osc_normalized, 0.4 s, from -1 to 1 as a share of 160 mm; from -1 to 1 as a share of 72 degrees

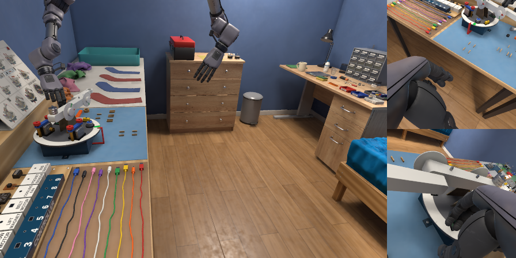R 247 -460 131, 2 3 -100, 87 50 3, 32, tips 15 23 124, 22 69 125, 5 71 125, -11 40 66, -27 37 59. L 180 210 268, -53 -26 -81, -77 55 32, 96, tips 15 12 123, 26 -105 124, 5 -106 125, -16 -106 122, -40 -102 103. Base. Camera 1363 -75 568, -87 19 -46, 19 98 5

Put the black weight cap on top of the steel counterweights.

[-0.305, 0.153, -0.308, -0.009, -0.006, -0.001, 0.33, -0.001, -0.003, 0.002, -0.002, 0.008, 0.002, 0.000, -0.009, -0.002, 0.000, 0.004, -0.002, 0.000, 0.000, -0.004, 0.000, 0.000, 0.000, 0.000, 0.000, 0.000, -1.00, 0.000, 0.000, 0.000, 0.000, 0.000, 0.000, 0.000, 0.000, 0.000, 0.000, 0.000, 0.000, 0.000, 0.000, 0.000, 0.000, 0.000, 0.000]
